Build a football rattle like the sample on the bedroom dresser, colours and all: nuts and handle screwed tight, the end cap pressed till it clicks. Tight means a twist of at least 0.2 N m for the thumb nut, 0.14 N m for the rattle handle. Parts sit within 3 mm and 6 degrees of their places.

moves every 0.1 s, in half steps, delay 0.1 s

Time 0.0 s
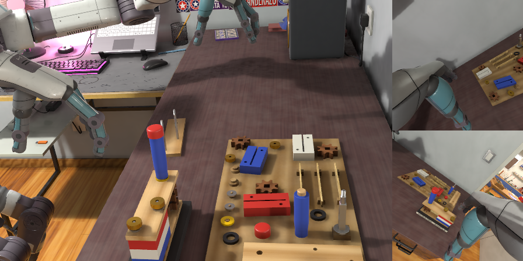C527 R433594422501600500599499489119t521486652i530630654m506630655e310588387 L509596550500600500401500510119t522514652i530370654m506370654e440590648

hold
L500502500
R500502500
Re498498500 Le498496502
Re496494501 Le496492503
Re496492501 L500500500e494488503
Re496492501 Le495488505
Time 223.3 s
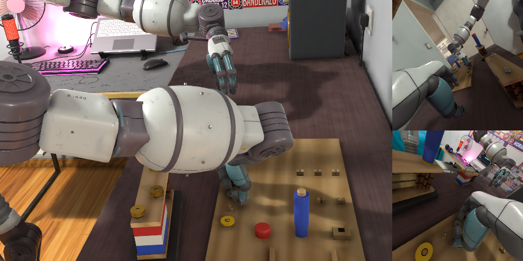C527 R506659467498600506465494593009t524537634i526578636m509554593e426569399 L506639569508591458483542589061t521482653i530402654m506401654e398580647

Rt500502500i500495500
Rt500503500i500495500
Rt500504500i500495500
Rt500501499i500499499
Rt501502498i501497498m500500497
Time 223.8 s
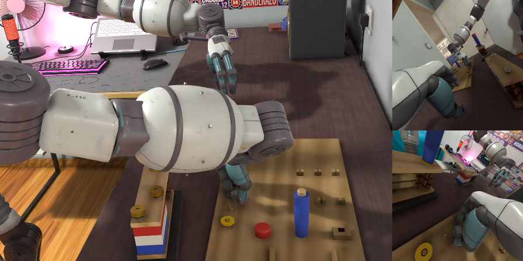C527 R506659467498600506465494593005t524539634i527573636m509554593e426569399 L506639569508591458483543589061t521482653i530402654m506401654e398580647

Rm500499496
Rt501504498i501495498
Rm500500496
Rm500500496
Rt500504499m500500496
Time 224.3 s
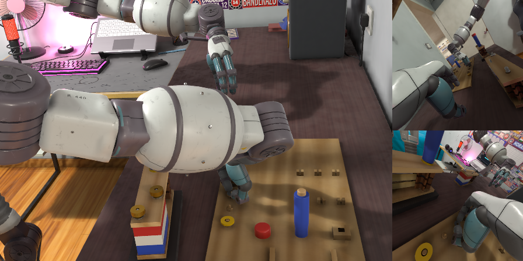C527 R506659467498600506465494593005t525538633i527573636m509554587e426569399 L506639569508591458483543589061t521482653i530402654m506401654e398580647

hold
Rm500501497
R500498500
R500490500
R500476500
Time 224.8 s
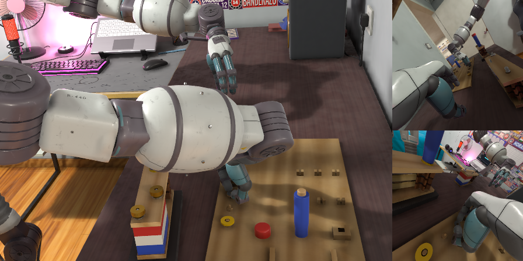C527 R506659467498600506465494594005t524538633i527573636m509555583e426569399 L506639569508591458483542589061t521482653i530402654m506401654e398580647

R500450500
R497430505500504500500
R484418535500526500500e481460448
R467422570500548502500e469460436
R459440590500562502500e467458439
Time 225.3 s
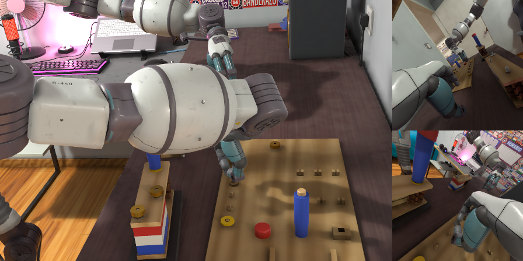C527 R504644471499600505475495597005t524538633i527572636m509555583e424563392 L506639569508590458483543589061t521482653i530402654m506401654e398580647

R457460593502564500500e475460451
R458476588502562500500t500505499m500501499e484460466
R462484577504554499500i501495498m500501498e492466477
R469482568504546499500
R470484562504544499500m500500497
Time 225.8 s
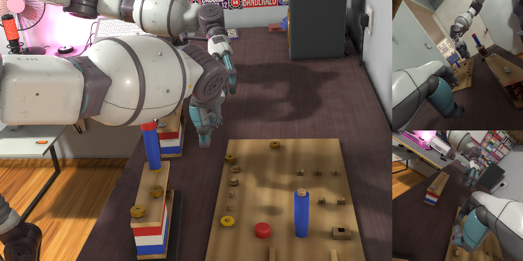C527 R495636492501600505526495597005t524539634i527572636m509556581e420553382 L506639569508590458483543589061t521482653i530402654m506401654e398580648

R468486564502542500500e500504502
R469486566502544500500e493540509
R467488569502544500500e487574516
R471484568502546498500e486590527
R468482572500550498500e493596544
